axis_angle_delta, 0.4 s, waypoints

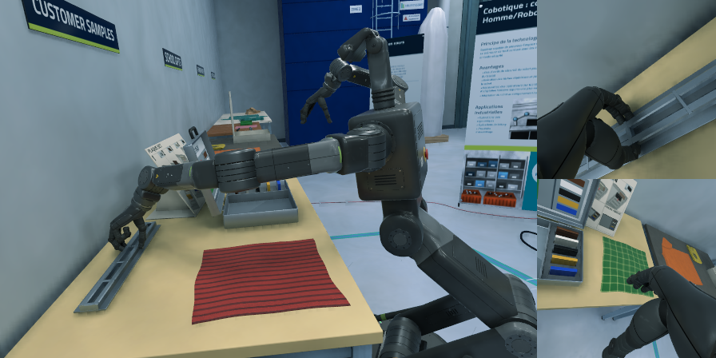R 360 -270 1094, 0 0 -100, 100 0 0, 96, tips 15 -12 123, 21 106 124, 4 106 125, -13 107 122, -28 104 102. L 674 473 821, -1 0 -100, -84 -53 0, 34, tips 14 -21 124, 24 -70 125, 6 -70 125, -10 -43 56, -22 -41 51. Base. Camera -141 1075 1245, 47 -84 -26, -88 -47 -7

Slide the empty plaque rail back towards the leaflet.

right position: 0.1 -0.1 -0.1; rotation: 0.98 -0.19 0.05 0.1; thumb: 0.0 0.0 0.0
left position: 1.5 -2.7 0.0; rotation: -0.15 -0.54 -0.83 0.8; gripper: 2.1; thumb: 0.0 -0.3 0.0; index: -0.1 0.1 0.0; middle: 0.0 0.1 0.0; ring: 0.0 0.0 0.0; little: 0.0 0.0 0.0
base: 0.0 0.0 0.0
